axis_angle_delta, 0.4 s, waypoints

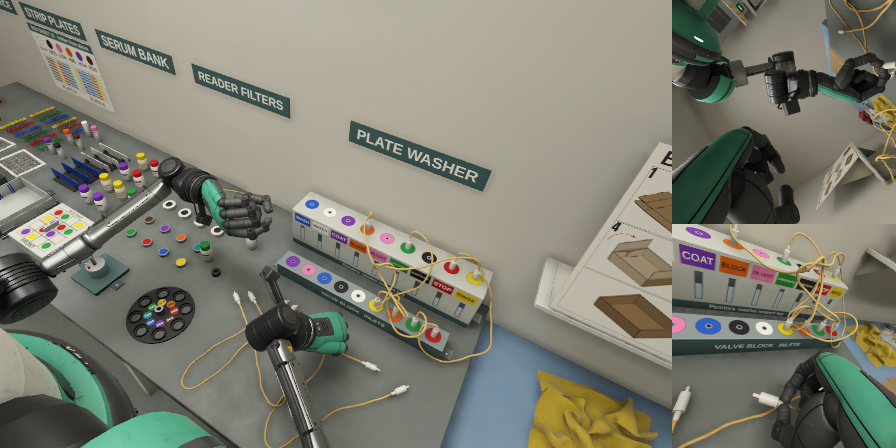R 413 -128 42, 12 15 -98, 77 -64 0, 0, tips 17 38 106, 19 52 108, 6 46 62, -10 43 56, -22 42 50. L 463 15 279, 54 -84 10, 84 54 0, 6, tips 17 -32 106, 18 -62 108, 6 -44 74, -10 -40 66, -21 -39 59. Base. Camera 77 -306 754, 63 32 -70, 51 -86 7

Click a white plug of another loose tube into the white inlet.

right position: -2.6 -0.8 2.0; rotation: -0.35 0.12 0.93 39.7; thumb: 0.2 1.6 -1.0; index: 0.3 -1.4 -1.0; middle: 0.0 -0.1 0.1; ring: 0.0 0.0 -0.1; little: 0.0 0.0 0.1
left position: 0.0 0.0 0.0; gripper: 0.6; thumb: 0.0 0.0 0.0; index: 0.0 0.0 0.0; middle: -0.1 0.0 0.0; ring: 0.0 0.0 0.0; little: 0.0 0.0 0.0
base: 0.0 0.0 0.0
